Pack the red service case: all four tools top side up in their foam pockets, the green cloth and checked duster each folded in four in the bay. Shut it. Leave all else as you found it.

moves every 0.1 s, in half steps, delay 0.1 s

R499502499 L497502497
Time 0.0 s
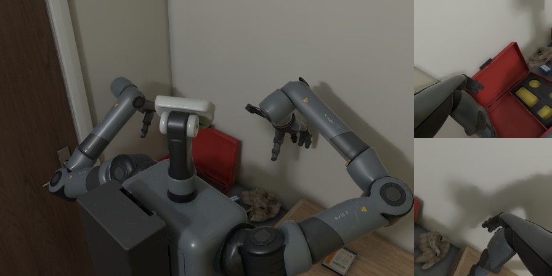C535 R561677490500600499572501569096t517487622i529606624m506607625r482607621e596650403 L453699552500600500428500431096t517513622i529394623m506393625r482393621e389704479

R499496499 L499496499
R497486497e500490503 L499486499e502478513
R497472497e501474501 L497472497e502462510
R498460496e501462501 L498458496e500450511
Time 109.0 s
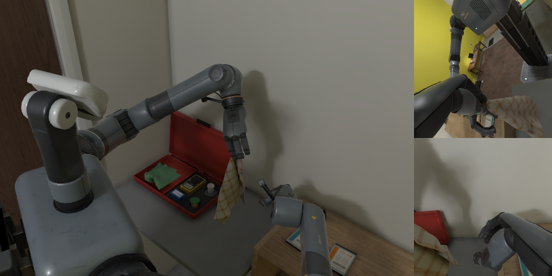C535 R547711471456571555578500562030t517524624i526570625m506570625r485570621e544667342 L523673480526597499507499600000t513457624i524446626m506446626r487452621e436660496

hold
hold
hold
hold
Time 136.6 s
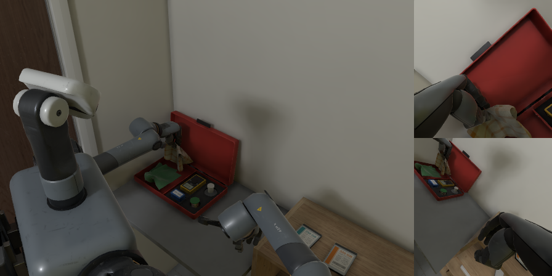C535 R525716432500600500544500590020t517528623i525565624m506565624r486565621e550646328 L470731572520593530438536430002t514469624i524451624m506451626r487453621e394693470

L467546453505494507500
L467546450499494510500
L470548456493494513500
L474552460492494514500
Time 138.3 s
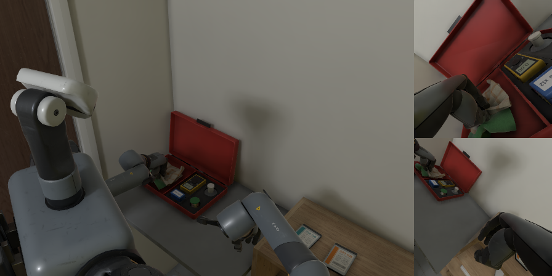C535 R524716432500600500544500590020t517528623i525565624m506565624r486565621e550646328 L455755554505596529440526425002t514469624i524451624m506451626r487453621e390703449

L504502498t503488497i500502499m500503498r500498500
L504500498t503494498i501493501m500495499r499492500
Lt503500499i501487501m500488500r499486500
L501498499t502503500i501484501m500488500
L501490499t501505500i501490498m500489499r499492500
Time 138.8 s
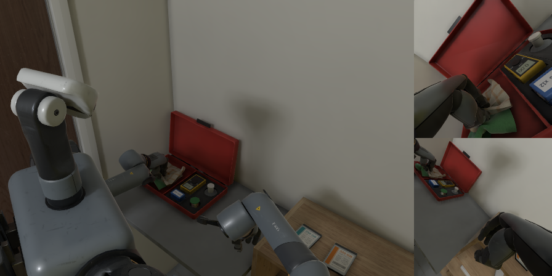C535 R524716432500600500544500590020t517528623i525565624m506565624r486565621e550646328 L455755554505596529440526425005t516467623i524446626m506445625r487445621e390703449

L504478498t500503500i501493499m500494499r499494500
L504462498
L504452498
L504468498
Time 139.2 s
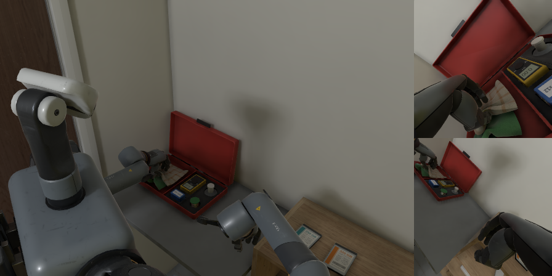C535 R524716432500600500544500590020t517528623i525565624m506565624r486565621e550646328 L455749554505596529440526425020t517471623i525435624m506435624r486436621e388702449

hold
hold
hold
hold
hold
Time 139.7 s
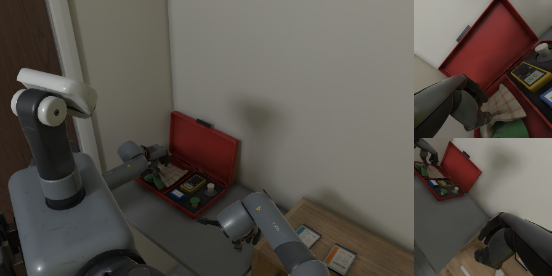C535 R524716432500600500544500590020t517528623i525565624m506565624r486565621e550646328 L455745554505596529440526425020t517471623i525435624m506434624r486435621e386701450

hold
L501478490t500504500i500497500m500497500r500496500
L504450481t500510500i501491500m500491500r499490500
L510422477501502496500i501491500m500491500
L520406478504502493500
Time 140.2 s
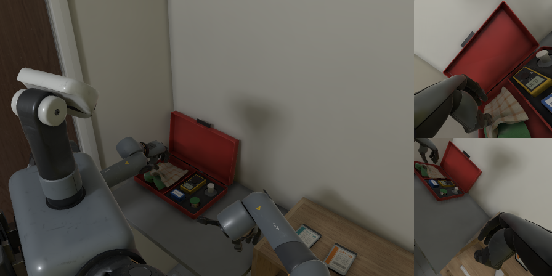C535 R524716432500600500544500590020t517528623i525565624m506565624r486565621e550646328 L455738551506595529440527425032t517477623i526429625m506429624r485428621e384700450

L545402490508504488500
L567408504511508483500
L580412517512508478500
L583418522513508477500
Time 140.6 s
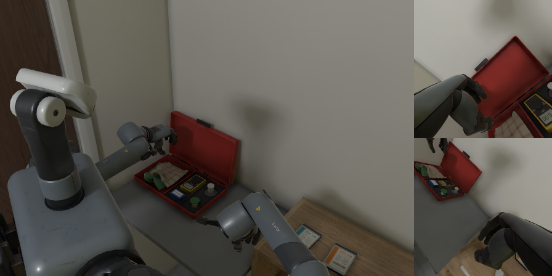C535 R524716432500600500544500590020t517528623i525565624m506565624r486565621e550646328 L465716551517592535440538429040t517481623i526425625m506425624r485425621e383699452

L580422522513508477500
L573430518512508478500
L559446513511506483500
L543464510507504487500
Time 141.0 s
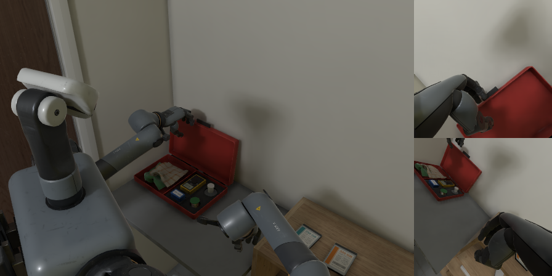C535 R524716432500600500544500590020t517528623i525565624m506565624r486565621e550646328 L482699556534584542444554437040t517481623i526425625m506425624r485425621e393700460

L523484505
hold
hold
hold
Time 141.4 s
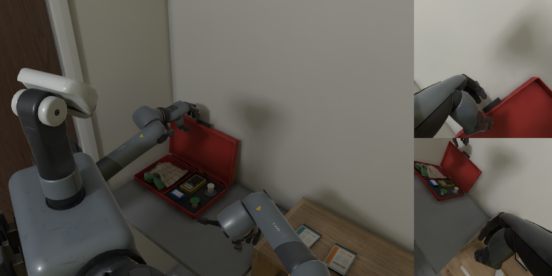C535 R524716432500600500544500590020t517528623i525565624m506565624r486565621e550646328 L486695557538582543446557439040t517481623i526425625m506425624r485425621e397700462

hold
hold
hold
hold
L504504498
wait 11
L518510513
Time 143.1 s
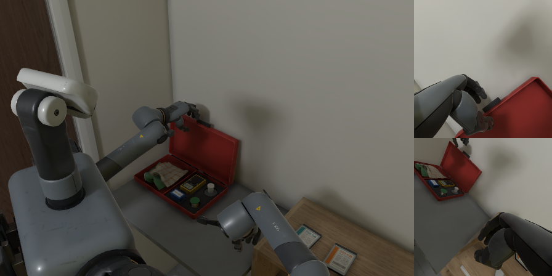C535 R524716432500600500544500590020t517528623i525565624m506565624r486565621e550646328 L486695557538582543446557439040t517481623i526425625m506425624r485425621e397700462

L532518530
L540522540
L541526541
L535530535
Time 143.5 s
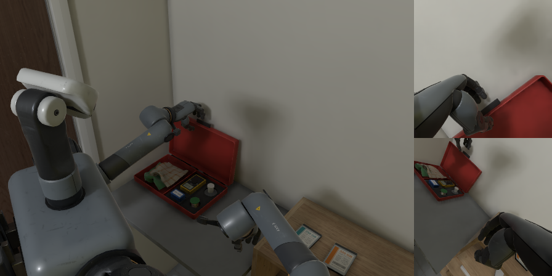C535 R524716432500600500544500590020t517528623i525565624m506565624r486565621e550646328 L492698563538582543445557439040t517481623i526425625m506425624r485425621e402699466

L526534524
L512534508499500501500
L497528492496500504500
L482516475492500509500
